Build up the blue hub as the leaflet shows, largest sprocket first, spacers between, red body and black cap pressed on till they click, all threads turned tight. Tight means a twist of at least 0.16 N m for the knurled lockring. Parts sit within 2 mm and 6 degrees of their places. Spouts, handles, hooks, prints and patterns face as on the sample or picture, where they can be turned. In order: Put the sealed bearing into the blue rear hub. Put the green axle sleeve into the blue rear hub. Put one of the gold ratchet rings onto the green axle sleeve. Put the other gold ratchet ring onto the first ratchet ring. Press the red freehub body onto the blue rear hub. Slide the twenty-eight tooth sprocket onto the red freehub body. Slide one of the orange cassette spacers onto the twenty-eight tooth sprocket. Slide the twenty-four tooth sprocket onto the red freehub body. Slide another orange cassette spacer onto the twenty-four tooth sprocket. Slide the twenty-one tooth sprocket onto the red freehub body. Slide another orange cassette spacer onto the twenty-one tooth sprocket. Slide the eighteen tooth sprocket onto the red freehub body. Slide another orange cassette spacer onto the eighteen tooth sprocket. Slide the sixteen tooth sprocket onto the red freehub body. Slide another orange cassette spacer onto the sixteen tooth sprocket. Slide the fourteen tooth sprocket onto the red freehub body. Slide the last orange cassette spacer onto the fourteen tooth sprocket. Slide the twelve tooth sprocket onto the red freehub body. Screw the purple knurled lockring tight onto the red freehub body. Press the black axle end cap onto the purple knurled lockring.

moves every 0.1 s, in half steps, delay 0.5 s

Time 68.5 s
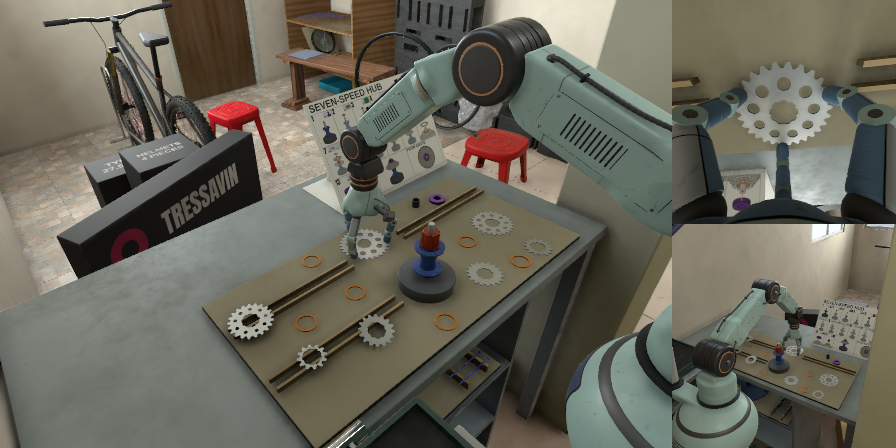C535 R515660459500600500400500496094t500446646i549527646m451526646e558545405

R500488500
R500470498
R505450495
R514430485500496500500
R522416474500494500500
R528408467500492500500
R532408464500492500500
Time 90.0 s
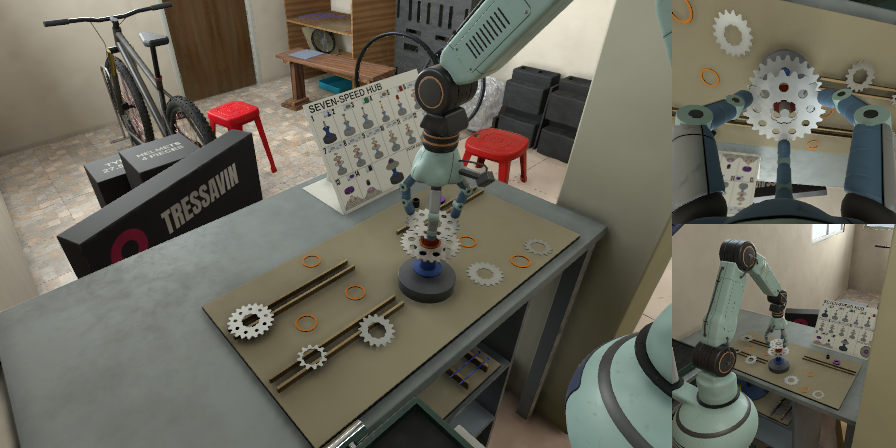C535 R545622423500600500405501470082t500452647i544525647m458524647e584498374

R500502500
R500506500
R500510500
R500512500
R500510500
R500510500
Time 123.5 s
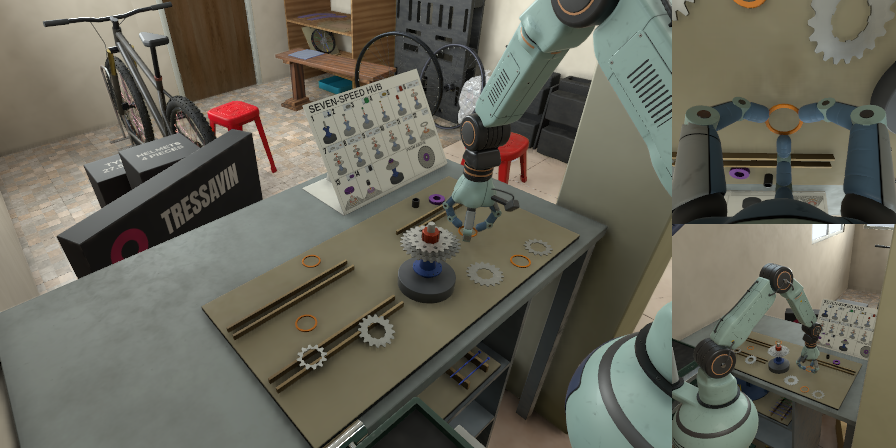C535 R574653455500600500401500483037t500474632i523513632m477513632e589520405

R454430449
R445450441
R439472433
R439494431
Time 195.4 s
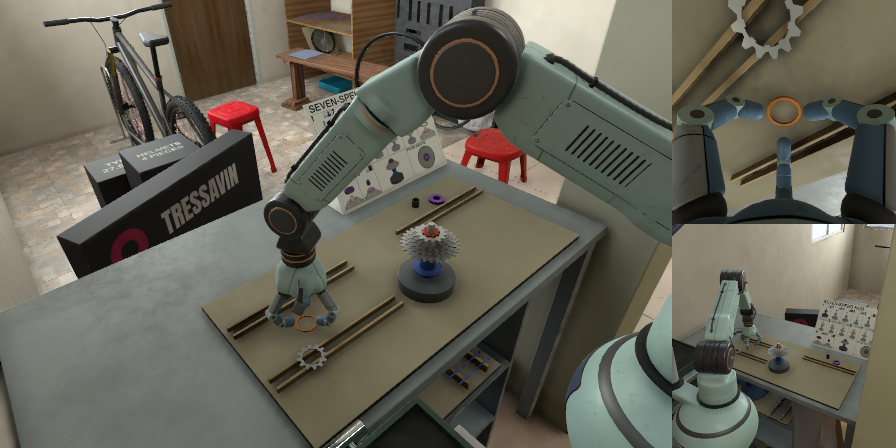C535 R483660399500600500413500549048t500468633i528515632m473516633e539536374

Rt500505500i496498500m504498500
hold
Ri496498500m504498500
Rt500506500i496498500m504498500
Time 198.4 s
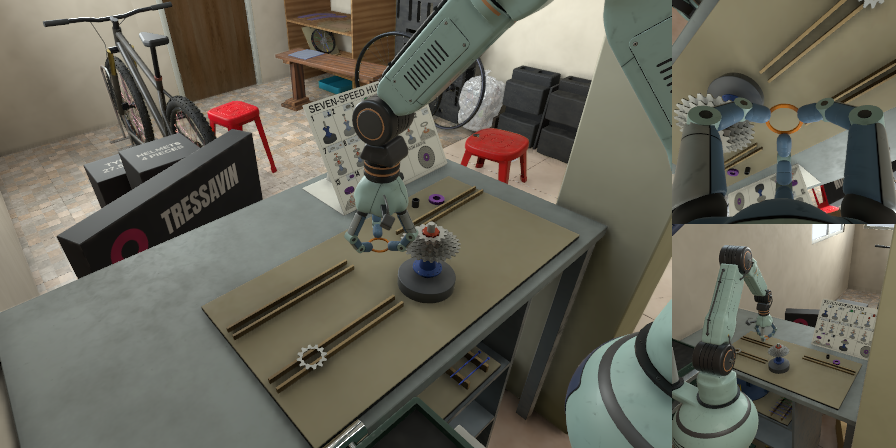C535 R521627413499600500413500549034t500475633i522512632m478513632e571504374

R521550509
R505548503
R500532502
R500516500
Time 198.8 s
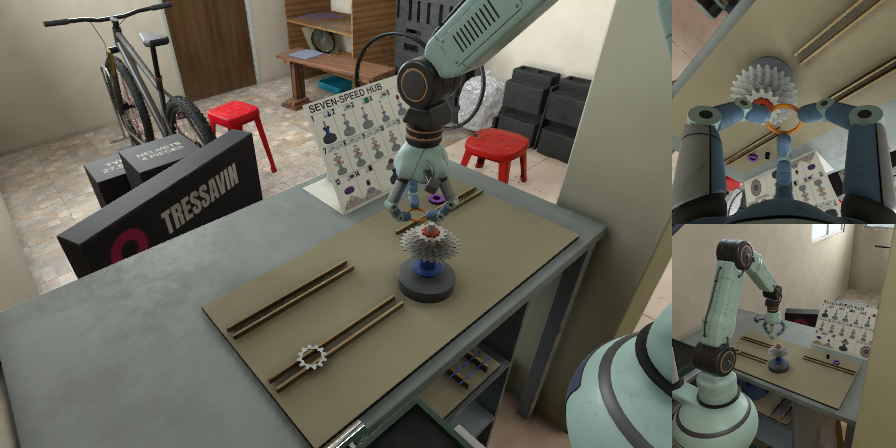C535 R539617420499600500413500549034t500475633i522512632m478513632e583498371

R500506498
hold
hold
hold
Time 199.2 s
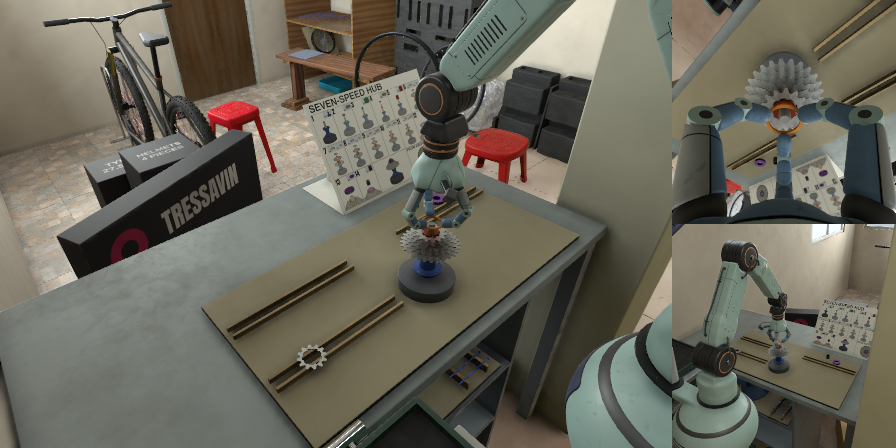C535 R545624423500600499413500549034t500475633i522512632m478513632e583500376

R500502500502500498500
R500506502
R500508500502500500500
R500508500m511493494
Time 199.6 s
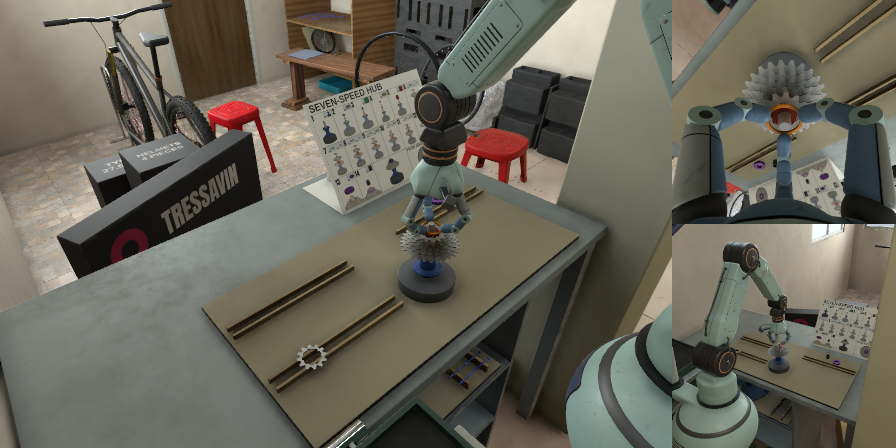C535 R545627423500600500413500549034t500475633i522512632m478513632e582501377

R500508500
R500508500
hold
hold
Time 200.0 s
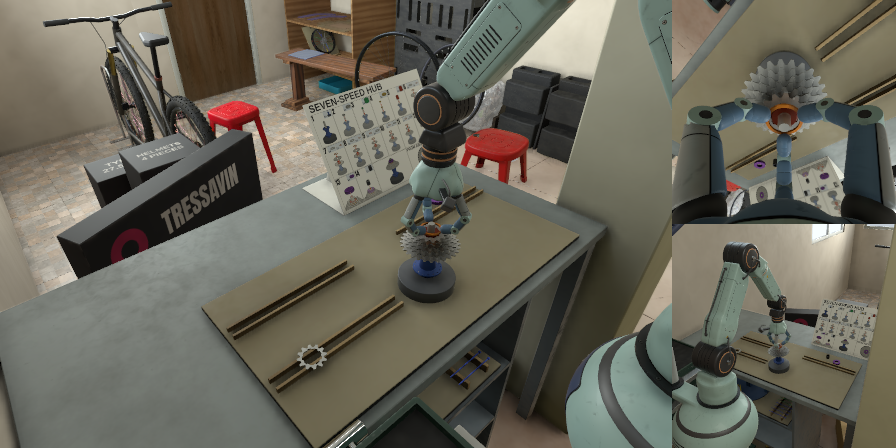C535 R545628423501600501413500549034t500475633i522512632m478513632e581501377

R500500500
hold
Rt500506497i491496495m508494495
Rt500502499i497499499m503498499
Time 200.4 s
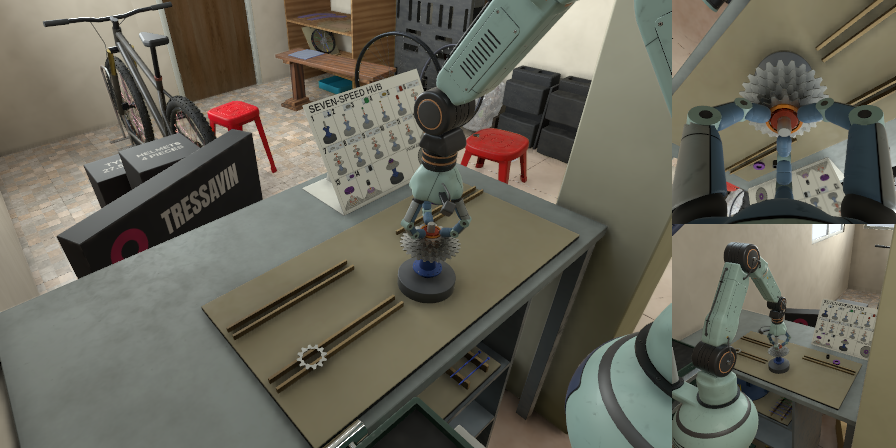C535 R545630423500600501413500549034t500475633i522512632m478513633e581501377

Rt500499500i501501500m499501500
Rt500497500i503502500m497502500
Rt500494500i505503500m495503500
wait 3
R500498500
R500488500
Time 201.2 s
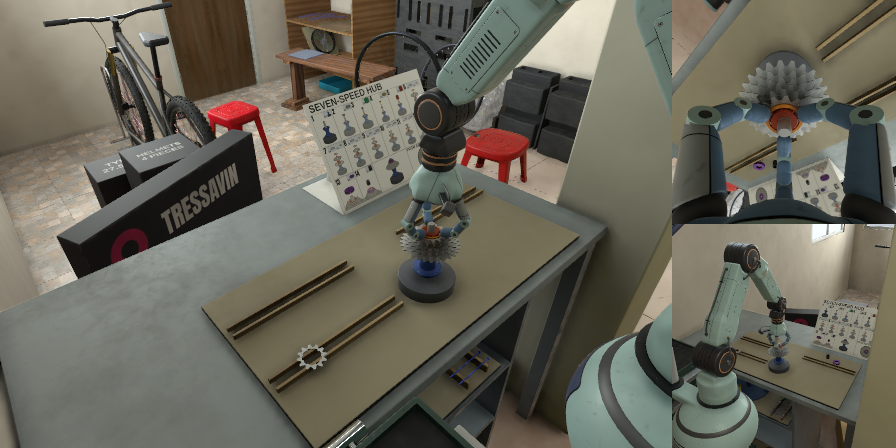C535 R545630423500600501413500549036t500474633i523513632m477513633e581501377

R497478497t500498502i502502502m498501502
R484470488
R469472475m498501501
R446496457
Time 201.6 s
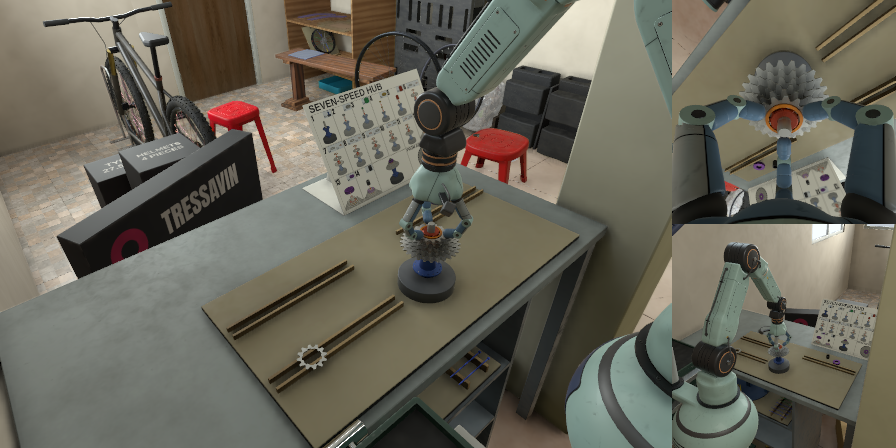C535 R545630423500600501413500549046t500469633i527515632m473516633e581501377

R430524446
R423536440498498500500
R423536440
R425536439
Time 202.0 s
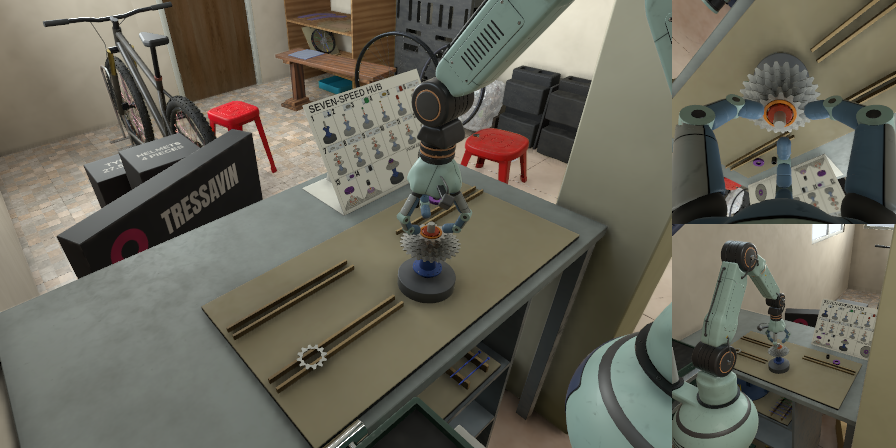C535 R543625421500600501413500549050t500467634i528517634m472516634e582500375

R425536441
R425536441500498502500
R425536441
R425536439
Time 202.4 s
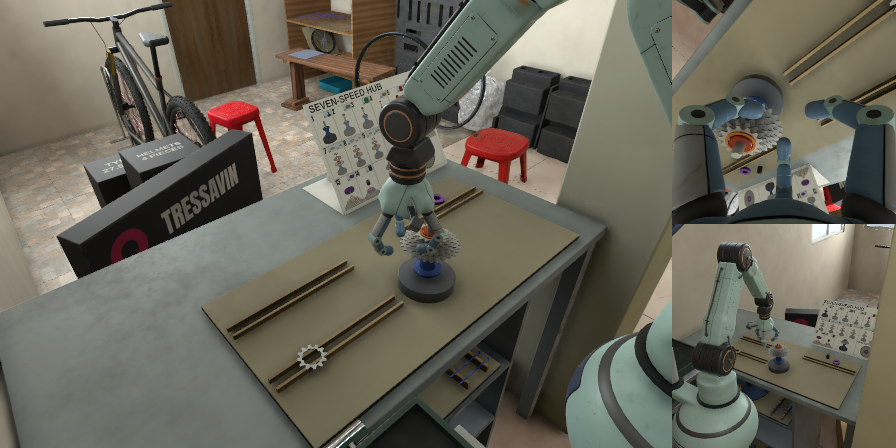C535 R530628411501600501412500548051t500467635i529517634m471517634e575502372

R425536439498498502500
R425536441
R426538443
R437544449
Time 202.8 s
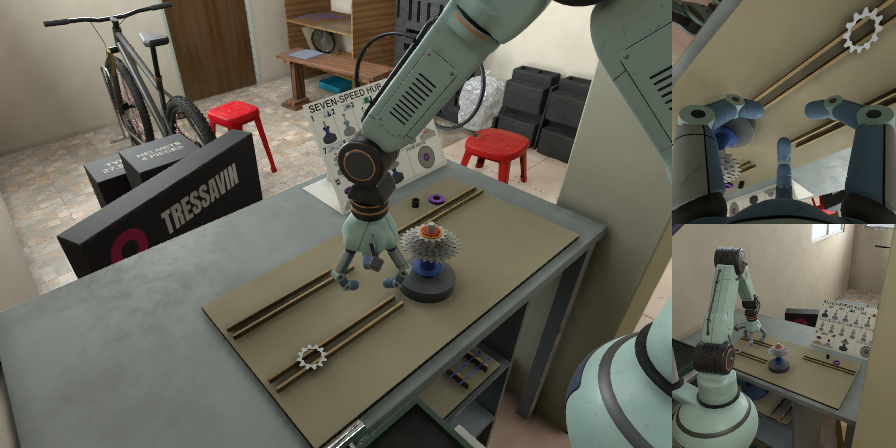C535 R511637396501600501412500547051t500467635i529517634m471517634e562508369

R453546461
R472540478
R489530494
R498516500
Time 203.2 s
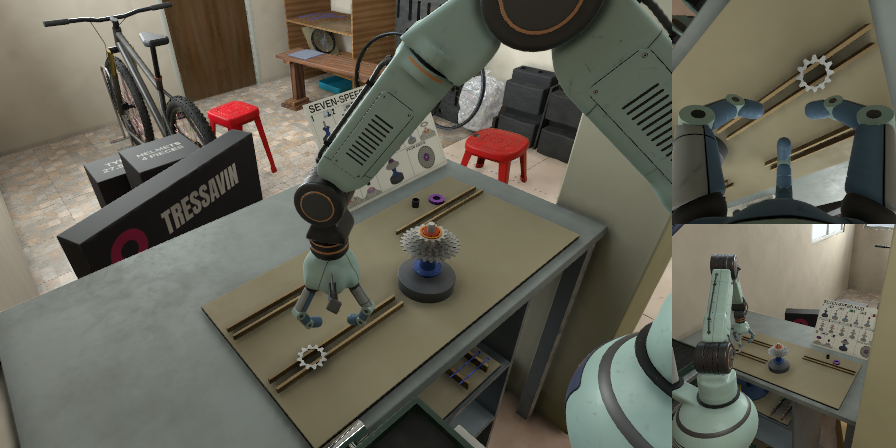C535 R495645383501600501411501547051t500467635i529517634m471517634e550516365

hold
R502500500
hold
hold
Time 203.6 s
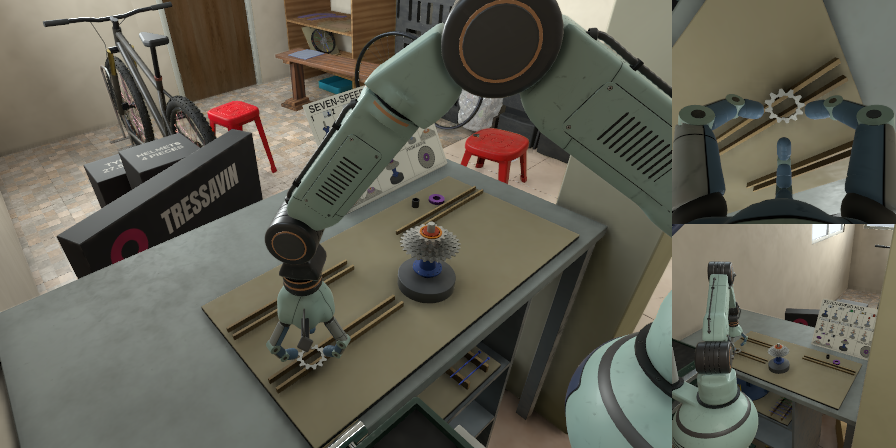C535 R486653376501600500411501546051t500467635i529517634m471517634e541525361

R500506502
R500512502
R500518502
R500518500500500498500
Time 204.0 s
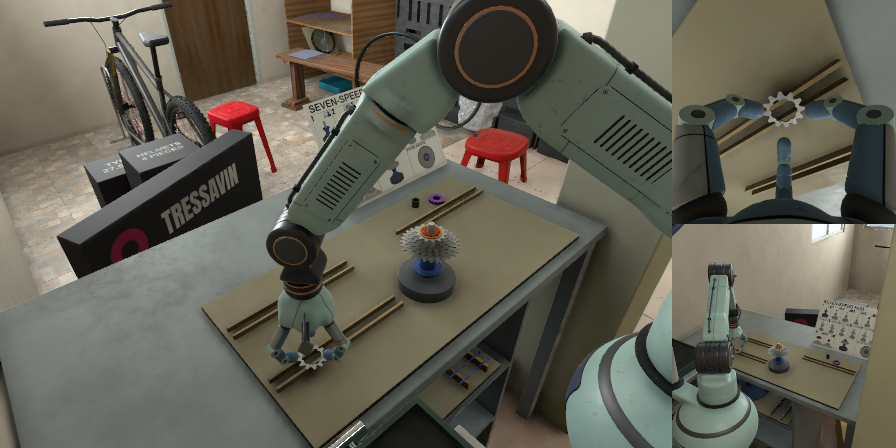C535 R486656376500600500411500546051t500467635i529517634m471517634e540526362

R500518500
R500514500
hold
R500502500
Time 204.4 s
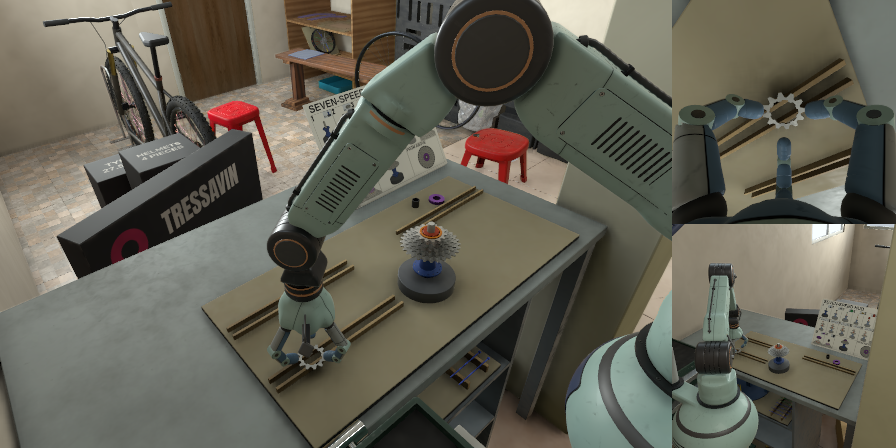C535 R486657377500600500411500546051t500467635i529517634m471517634e540527362

Rt500505498i496498498m504497498
hold
Ri496498499m504498499
Rt500498500i501500500m501500499
